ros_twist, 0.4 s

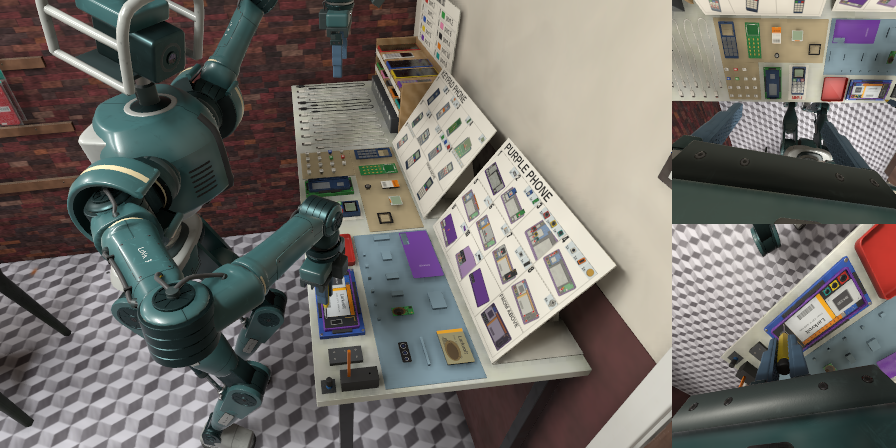R 392 -194 96, 0 0 -100, 28 96 0, 13. L 381 263 401, 0 0 -100, 0 -100 0, 110. Base. Camera 488 -760 776, -9 75 -65, 99 11 -2

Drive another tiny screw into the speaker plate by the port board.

right_twist: {linear: {x: 0.000, y: 0.000, z: -0.011}, angular: {x: 0.00, y: 0.00, z: 0.00}}
right_gripper: {position: 0.000}
left_twist: {linear: {x: 0.000, y: 0.000, z: 0.000}, angular: {x: 0.00, y: 0.00, z: 0.00}}
left_gripper: {position: 0.110}
cmd_vel: {linear: {x: 0.000, y: 0.000}, angular: {z: 0.000}}
